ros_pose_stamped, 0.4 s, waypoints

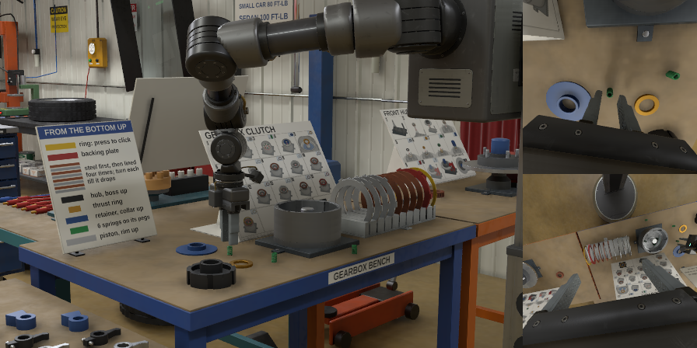R 356 -149 1355, 0 0 -100, 0 100 0, 110. L 499 326 861, 0 0 -100, -96 26 0, 28. Camera -720 1420 1268, 71 -69 -16, -70 -71 0
right_pose: {position: {x: 0.3560, y: -0.1492, z: 1.3555}, orientation: {x: 0.000, y: -1.000, z: 0.000, w: 0.000}}
right_gripper: {position: 0.1100}
left_pose: {position: {x: 0.4987, y: 0.3265, z: 0.8615}, orientation: {x: -0.607, y: 0.794, z: 0.001, w: 0.001}}
left_gripper: {position: 0.0284}

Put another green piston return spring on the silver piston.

right_pose: {position: {x: 0.3559, y: -0.1495, z: 1.3555}, orientation: {x: 0.000, y: -1.000, z: 0.000, w: 0.000}}
left_pose: {position: {x: 0.4986, y: 0.3250, z: 0.8417}, orientation: {x: -0.607, y: 0.795, z: 0.001, w: 0.001}}
